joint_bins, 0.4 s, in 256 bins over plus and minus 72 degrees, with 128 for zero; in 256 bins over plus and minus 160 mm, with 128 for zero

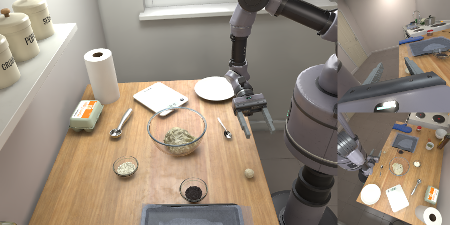R joints -13 62 119 34 90 -25, 202 264 126, -65 72 -24, 75 66 -5, 72. Torso joints 252. Camera 2 1019 813, 47 -62 -62, -82 -56 -6

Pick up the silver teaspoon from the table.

138 131 103 109 126 145 64 128
